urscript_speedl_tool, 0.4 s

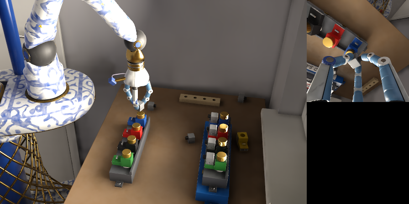R -60 807 1137, 0 100 -1, 12 0 99, 23, tips 0 -21 146, 15 9 145, -17 11 146. Base. Camera 1758, 0 58 82, 100 0 0

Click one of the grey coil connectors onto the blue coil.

speedl(in_tool([0.053, -0.034, 0.037, -0.02, 0.00, -0.88]), a=5)
rq_move(240)
set_thumb([0.000, 0.000, 0.000])
set_index([0.000, 0.000, 0.000])
set_middle([0.000, 0.000, 0.000])
set_base([0.000, 0.000, 0.000])
